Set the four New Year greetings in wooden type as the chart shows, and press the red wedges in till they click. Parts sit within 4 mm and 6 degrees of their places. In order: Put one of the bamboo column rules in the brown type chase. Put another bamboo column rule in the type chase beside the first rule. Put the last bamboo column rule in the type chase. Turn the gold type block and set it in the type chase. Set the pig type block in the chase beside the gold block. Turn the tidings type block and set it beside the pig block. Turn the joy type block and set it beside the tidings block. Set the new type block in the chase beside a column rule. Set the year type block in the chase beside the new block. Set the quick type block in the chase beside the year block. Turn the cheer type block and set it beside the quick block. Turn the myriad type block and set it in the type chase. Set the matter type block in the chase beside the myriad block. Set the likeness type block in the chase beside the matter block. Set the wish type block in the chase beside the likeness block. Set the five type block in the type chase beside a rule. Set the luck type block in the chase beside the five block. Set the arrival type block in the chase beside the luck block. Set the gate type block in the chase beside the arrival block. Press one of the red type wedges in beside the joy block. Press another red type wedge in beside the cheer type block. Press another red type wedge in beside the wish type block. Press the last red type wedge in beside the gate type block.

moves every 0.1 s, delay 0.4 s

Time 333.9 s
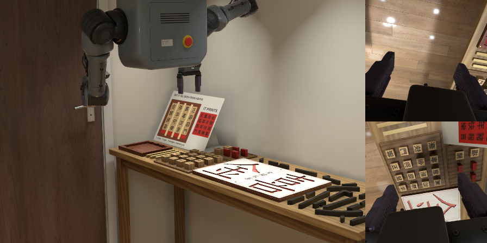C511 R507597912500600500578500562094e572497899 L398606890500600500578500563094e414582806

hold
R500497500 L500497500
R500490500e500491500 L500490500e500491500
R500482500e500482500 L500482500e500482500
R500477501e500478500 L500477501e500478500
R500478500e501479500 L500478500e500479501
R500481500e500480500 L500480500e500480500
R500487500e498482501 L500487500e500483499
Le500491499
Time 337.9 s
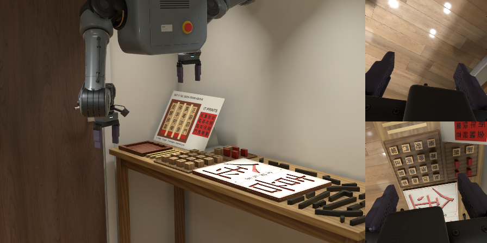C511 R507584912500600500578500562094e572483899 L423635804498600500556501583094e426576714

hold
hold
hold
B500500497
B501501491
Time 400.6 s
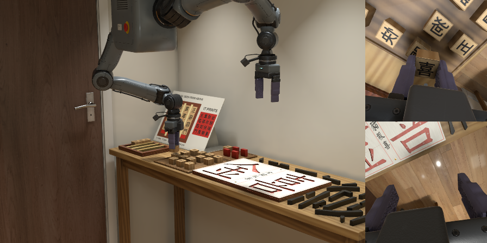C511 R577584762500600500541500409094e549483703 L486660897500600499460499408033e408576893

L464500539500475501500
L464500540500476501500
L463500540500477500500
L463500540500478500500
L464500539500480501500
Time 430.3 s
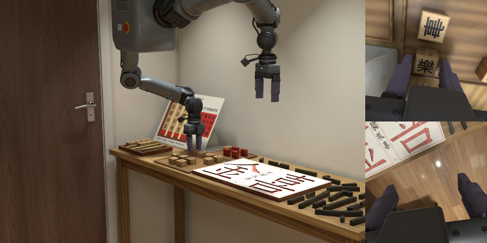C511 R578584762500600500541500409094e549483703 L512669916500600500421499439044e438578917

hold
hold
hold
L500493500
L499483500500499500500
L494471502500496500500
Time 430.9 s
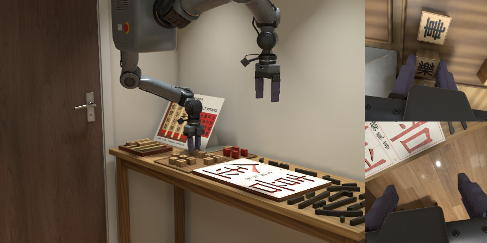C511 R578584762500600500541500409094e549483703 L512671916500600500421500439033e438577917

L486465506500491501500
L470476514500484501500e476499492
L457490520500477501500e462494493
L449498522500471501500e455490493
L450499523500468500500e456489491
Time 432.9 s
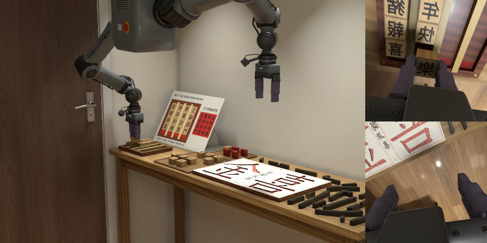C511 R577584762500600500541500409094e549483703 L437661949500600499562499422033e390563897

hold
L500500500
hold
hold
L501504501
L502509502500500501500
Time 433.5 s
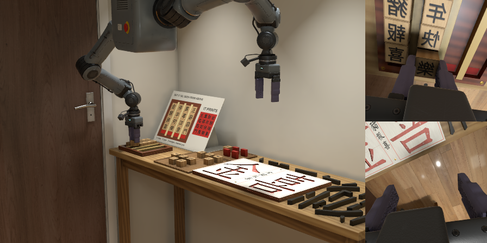C511 R578584762500600500541500409094e549483703 L437665949500600500563499422033e391564897

L502511502
L502510501500500500510
L501506501500500500506
L501503501
hold
hold
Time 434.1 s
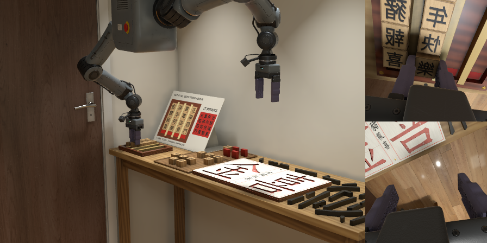C511 R578584762500600500541500409094e549483703 L437668950500600500563500422033e393565898

hold
hold
hold
L500492500
L502484498500501500505
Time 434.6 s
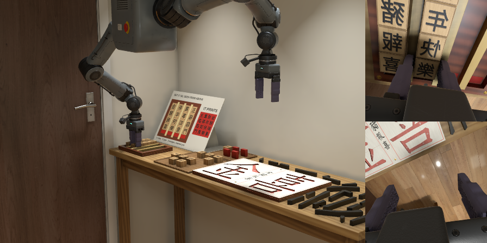C511 R578584762500600500541500409094e549483703 L438670950500600500563500422039e394566899

L514482490500503500500
L530484480500506500500
L540490473500511500500e509509494
L544496471500515500500
L545500470500518500500
L545500470500521500500
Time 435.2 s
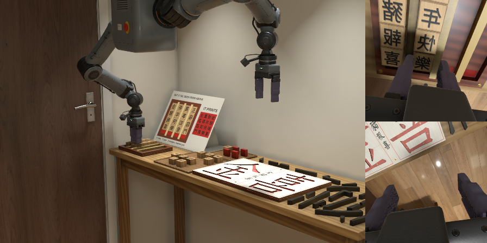C511 R577584762500600500541500409094e549483703 L440664949500600500561500421040e393565898

L545500470499523499500
L545500469499525499500
L545500469500526500500
L545500469500526500500
L545500470500527500500
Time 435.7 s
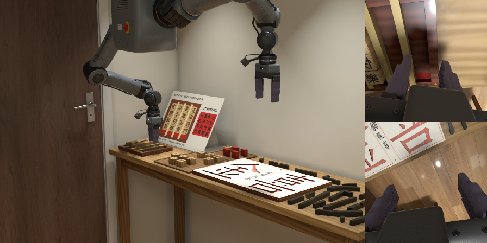C511 R578584762500600500541500409094e549483703 L464662933499600500534500406044e399570898

L545500470500527500500
L545500469499526500500
L545500469499526500500
L545500469500525499500
L545499470500524500500
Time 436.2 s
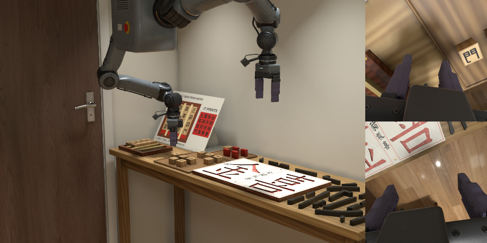C511 R577584762500600500541500409094e549483703 L490662916500600500484500401044e414577904

L545499469499522500500
L545500469499520500500
L542501471500517500500
L538501474500513499500
L528503481500509499500
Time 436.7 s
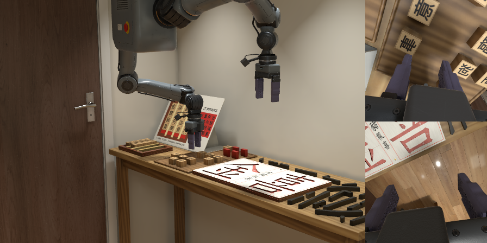C511 R577584762500600500541500409094e549483703 L515662899500600500439500421044e438582906

L518506488500505500500
L509506494
L503503498
hold
hold
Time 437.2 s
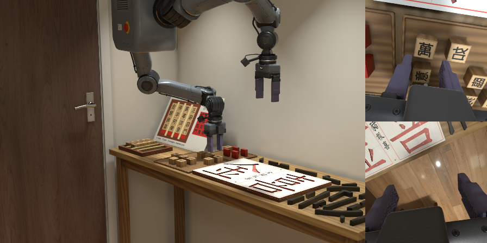C511 R578584762500600500541500409094e549483703 L537663884500600500418500442044e461582903

hold
L499505499
L499510499500499500500
L499512499
L500512500500500500460
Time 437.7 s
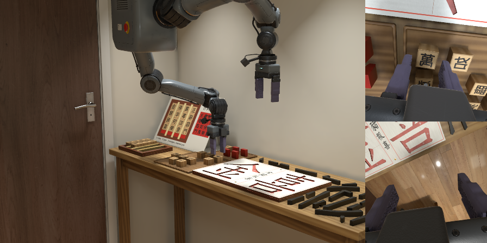C511 R577584762500600500541500409094e549483703 L539664883500600500418500443044e464581903

L500509500500500499460
L500505500500500499460
hold
hold
L500500501500500500467
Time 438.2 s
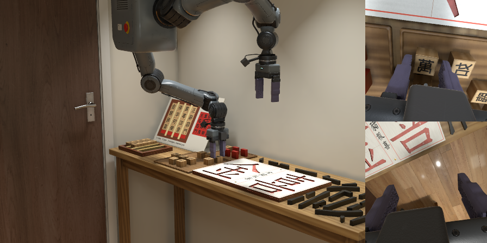C511 R577584762500600500541500409094e549483703 L539670882500600500418500443044e464581904

hold
hold
L500500500
hold
hold
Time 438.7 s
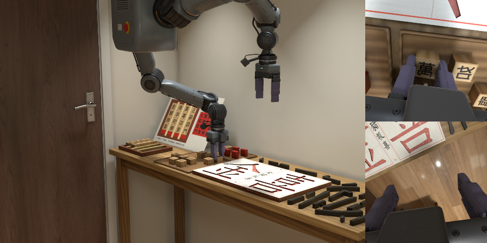C511 R578584762500600500541500409094e549483703 L539671883500600500418500443033e464581904

hold
L500492500
L499484501500499500500
L491478509500497501500
L481477519500493501500
L470485529500487500500
L463495536500481500500
L461500538500477501500
L462500538500474501500
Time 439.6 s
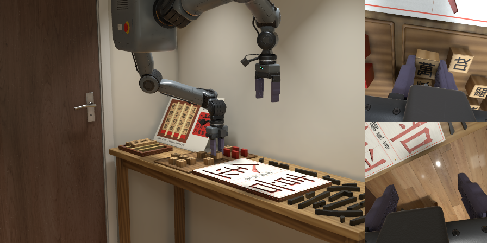C511 R578584762500600500541500409094e549483703 L537664884500600500419500441033e461582904

L462500538500471500500
L461501538500470500500
L461500538500469500500e468497490
L462500538500469500500
L462501537501469501500
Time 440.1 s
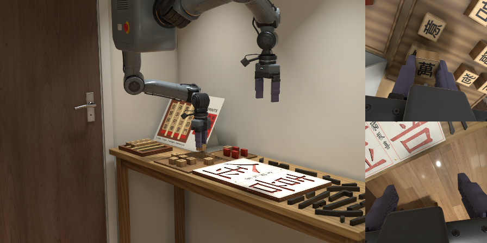C511 R578584762500600500541500409094e549483703 L518660903500600499447500415033e440583904

L462500538501469501500
L462500537500471500500
L461500537500473500500
L462500538500475501500
L463500538500477501500
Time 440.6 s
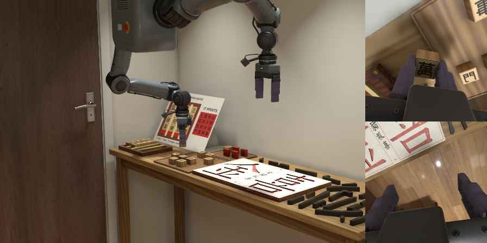C511 R577584762500600500541500409094e549483703 L496660924500600500504500400033e423581899

L465502536501482500500
L468504532501488500500
L478508523500494500500
L489511515500498500500
L497509507
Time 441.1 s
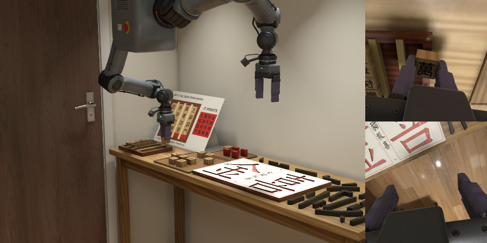C511 R578584762500600500541500409094e549483703 L475660945500600499553499415033e416579897

L500505502
hold
hold
hold
L502505500
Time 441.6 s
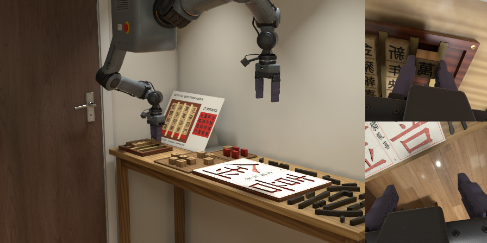C511 R577584762500600500541500409094e549483703 L464665956500600499563499422033e413577902

L503509501
L502510502
L501509502500500500510
L501506501500500500506
L502503501
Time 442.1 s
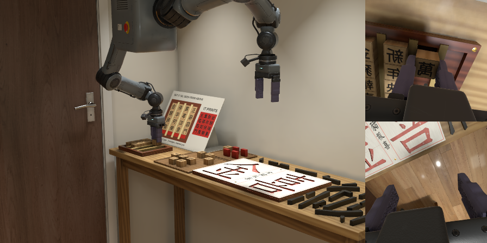C511 R577584762500600500541500409094e549483703 L465667956500600500562500422033e413577902

hold
hold
hold
hold
hold
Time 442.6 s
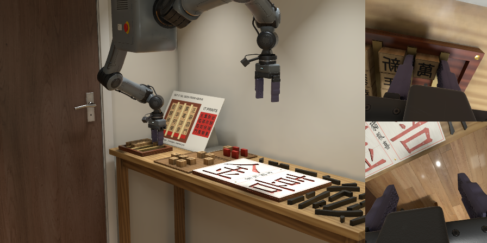C511 R578584762500600500541500409094e549483703 L466670957500600500563500422040e415577903

L500493500
L501484498500500500505
L508476492
L517474484
L528482475
L535493467500501500500
L539499463
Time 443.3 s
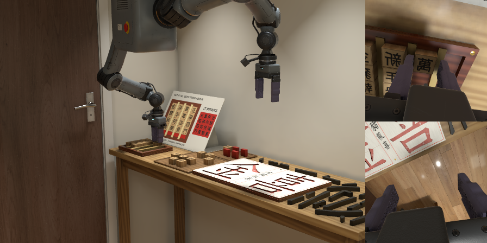C511 R577584762500600500541500409094e549483703 L466665956500600500563500422039e414577903

L539500463
L539500463500501500500
L539500462
L539500463500501500500
L539500463
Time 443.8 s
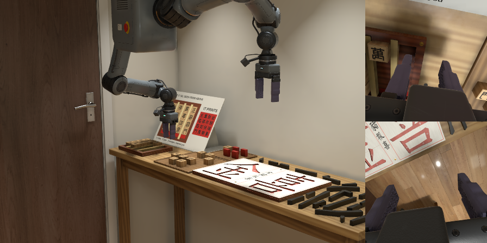C511 R577584762500600500541500409094e549483703 L483659940500600500562500421044e421581894

L538500463500501500500
L538500463
L535503467500501500500
L529507472
L518511482
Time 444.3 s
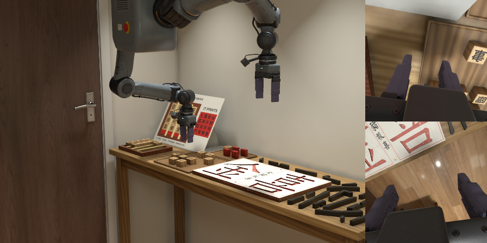C511 R578584762500600500541500409094e549483703 L505659919500600500561500420044e430585888

L508513492
L502509498
L501504500
hold
hold
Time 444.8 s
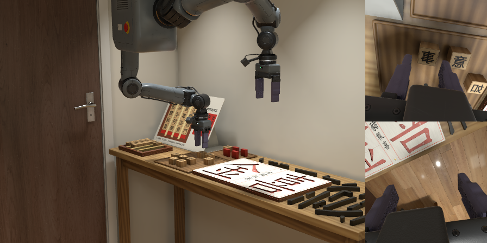C511 R578584762500600500541500409094e549483703 L521662905499600500560501420044e439585891

L500500500
hold
L500501500
L500504500
L500508500
L500512500
L499514500499500500460
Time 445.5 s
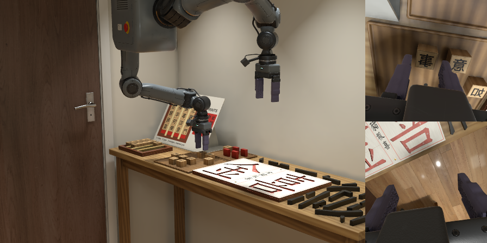C511 R578584762500600500541500409094e549483703 L521665905500600500560500420044e440585893

L500510500499500499460
L500504500500501499460
L500501500
hold
L500500500500500500464
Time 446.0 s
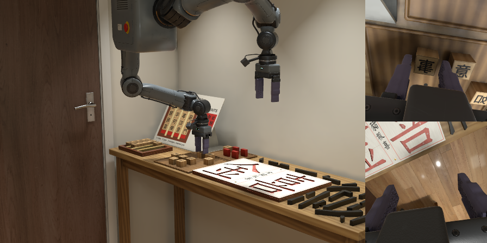C511 R578584762500600500541500409094e549483703 L521669905500600500560500420044e440585896

hold
hold
hold
hold
hold
hold
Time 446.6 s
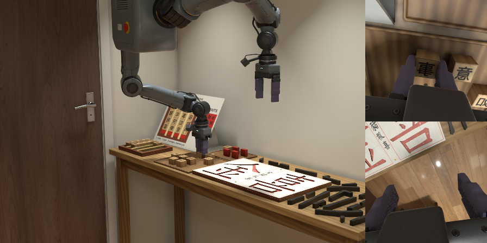C511 R578584762500600500541500409094e549483703 L521671905500600500559500419033e440585897

L500493500
L499484502
L490478507
L478476515500499501500
L466484524e480499488
L459495529e476497496
L456500533500499500500e474495499
L456500532e475494500
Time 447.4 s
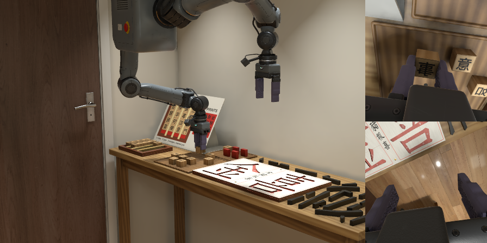C511 R578584762500600500541500409094e549483703 L518663907501600500559499419033e438585893

L457500531500499500500e476493503
L457500531e477492506
L456500532500499501500
L456500532
L457501531500499500500
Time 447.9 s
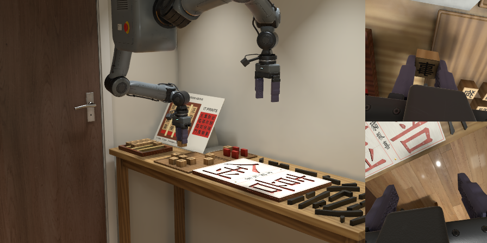C511 R577584762500600500541500409094e549483703 L497660922500600499560499420033e425583890

L457501530
L461502529501499500500
L467504526
L479509518
L490511510
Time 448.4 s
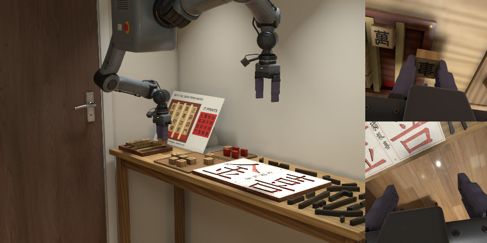C511 R577584762500600500541500409094e549483703 L470661940500600499562499421033e412578894

L498508504
L500504501
hold
hold
hold
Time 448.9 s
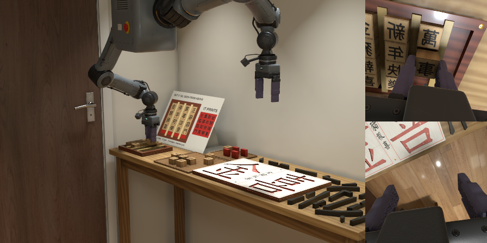C511 R578584762500600500541500409094e549483703 L458665951500600500562500422033e405573899

L501505501
L502510501
L502511502
L502509501500500500510
L501506501500500500506
L501503501
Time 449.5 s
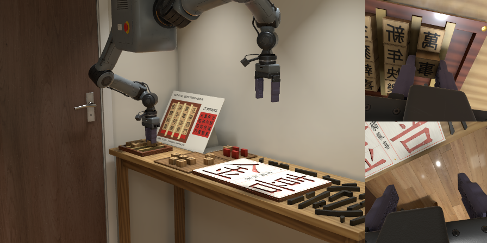C511 R577584762500600500541500409094e549483703 L458667951500600500562500422033e405573899

hold
hold
hold
hold
hold
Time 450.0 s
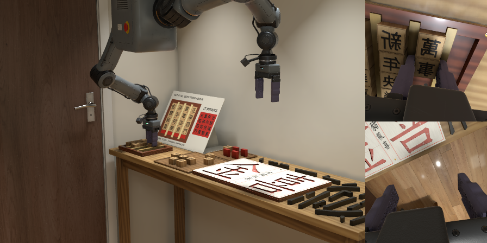C511 R577584762500600500541500409094e549483703 L459670951500600500562500422042e407574901

L500492500
L501484499500500500505
L508477491
L516474481499500500500
L526482471
L533493463
L536499458
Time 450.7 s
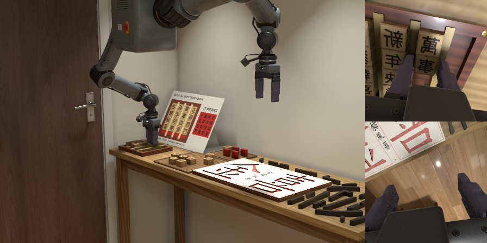C511 R577584762500600500541500409094e549483703 L459667951500600500562500422039e406574900

L536500458
L536500459
L536500460
L536500459
L535500459
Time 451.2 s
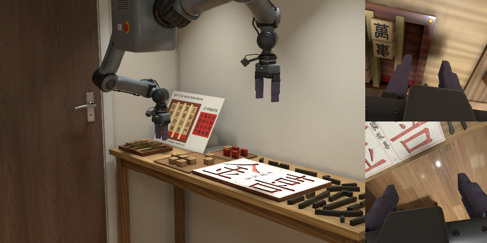C511 R578584762500600500541500409094e549483703 L474659935500600500562500422044e411578891

L535499459500501500500
L535499459
L536500459
L535500460
L535500460
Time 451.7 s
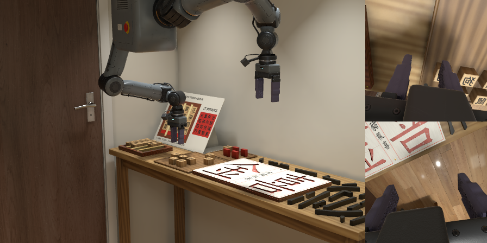C511 R578584762500600500541500409094e549483703 L494659912500600499562500422044e419582884

L535500459
L534502461
L530505466
L520510477
L511514487
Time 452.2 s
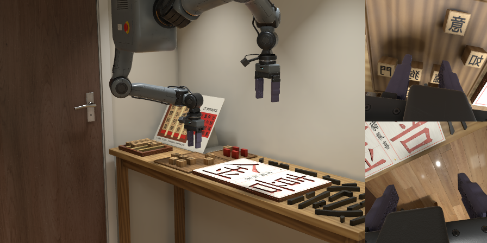C511 R577584762500600500541500409094e549483703 L514659889499600500562500421044e430585886

L504511495
L501505499
hold
hold
hold
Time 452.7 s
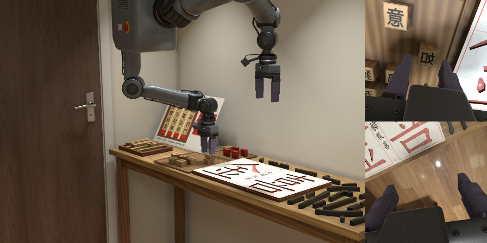C511 R578584762500600500541500409094e549483703 L528663874499600500562500421044e444586888

L500505500
L500509500e505499509
L500512501e506499510
L500513501500500500460e504499506
L499510499500500500460
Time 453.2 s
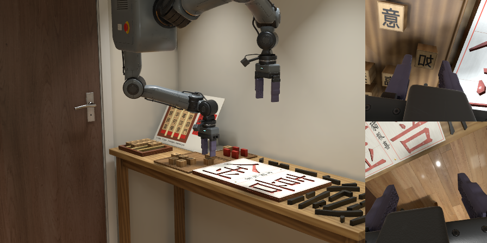C511 R578584762500600500541500409094e549483703 L528664874500600500562500421044e444586889

L500504500500500500460
L501501501
L500500500500500500461
hold
hold
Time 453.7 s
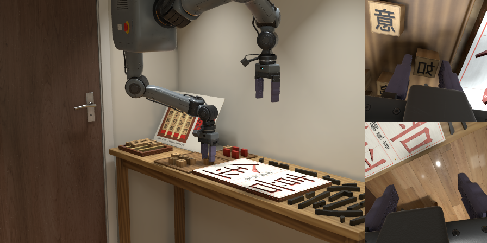C511 R577584762500600500541500409094e549483703 L528670873500600500562500421044e447585892

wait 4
L500493500
L499484501
L491478508
L480476518
L469484529500500500500
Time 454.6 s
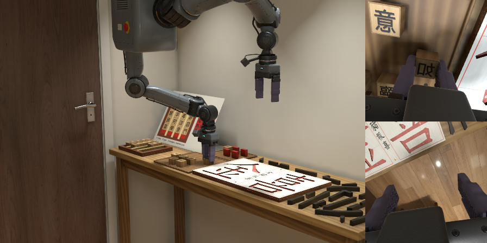C511 R578584762500600500541500409094e549483703 L528670874500600500562500421033e447585892

L463494535
L460499538
L460501537
L461501537e471492503
L461500537
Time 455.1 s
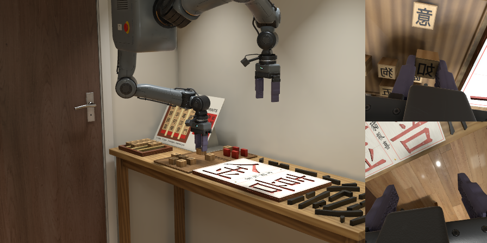C511 R578584762500600500541500409094e549483703 L518660883500600499562499421033e435585888

L461500538
L460501536
L460500537
L460500538500499500500e478488511
L461501537
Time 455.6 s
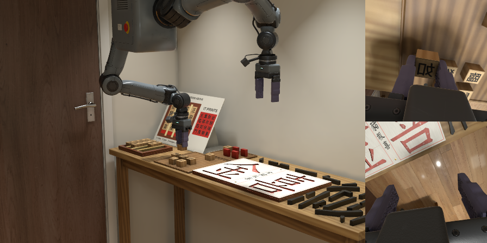C511 R578584762500600500541500409094e549483703 L495660904500600500562499421033e417581888

L461500537
L461500537
L461500537
L463502535
L467504532
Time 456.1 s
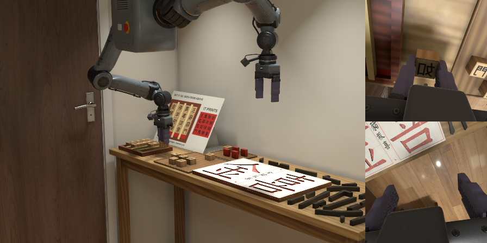C511 R578584762500600500541500409094e549483703 L473660924500600499562499422033e405575892

L478508523
L489511514
L496510506
L499505502
hold
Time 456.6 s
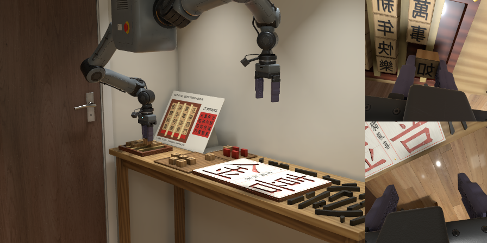C511 R577584762500600500541500409094e549483703 L453662943500600499562499422033e396567899

L501500500
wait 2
L501505501
L502509502
L503510501
L502509501501500500510
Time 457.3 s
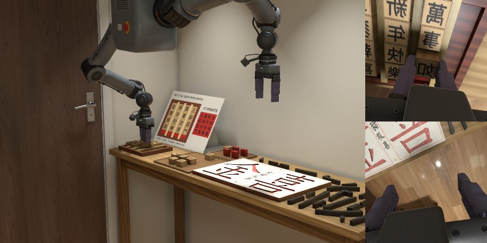C511 R578584762500600500541500409094e549483703 L451665946500600499562499422033e396567901

L501507501501499500506
L501503501500500500500
hold
L501501500500500500500
hold
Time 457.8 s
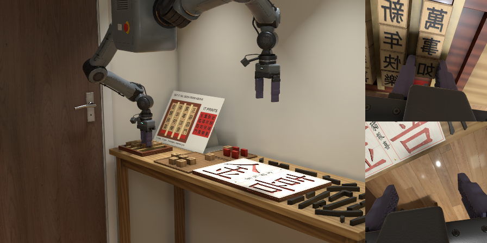C511 R578584762500600500541500409094e549483703 L452669946500600500562500422033e398568902

hold
hold
hold
L499492500
L502485499500500500505
